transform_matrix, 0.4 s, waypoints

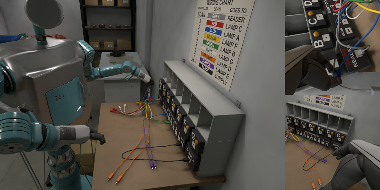R 362 -199 295, -24 46 -85, 82 57 8, 96, tips 15 -12 123, 21 106 124, 4 106 125. L 332 615 174, 30 74 -60, -92 38 0, 1, tips 16 -35 125, 16 -58 125, 7 -45 63. Base. Camera 683 -536 692, -30 84 -46, 93 36 3
right matrix: -0.523 0.818 -0.241 0.362 0.678 0.570 0.464 -0.199 0.517 0.079 -0.852 0.295; gripper: 0.096; thumb: 0.015 -0.012 0.123; index: 0.021 0.106 0.124; middle: 0.004 0.106 0.125
left matrix: -0.232 -0.924 0.305 0.332 -0.557 0.383 0.737 0.615 -0.798 0.002 -0.603 0.174; gripper: 0.001; thumb: 0.016 -0.035 0.125; index: 0.016 -0.058 0.125; middle: 0.007 -0.045 0.063
base: 0.000 0.000 0.000

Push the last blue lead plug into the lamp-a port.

left matrix: -0.483 -0.726 0.489 0.348 -0.487 0.687 0.539 0.605 -0.728 0.022 -0.686 0.166; gripper: 0.000; thumb: 0.017 -0.054 0.118; index: 0.019 -0.041 0.119
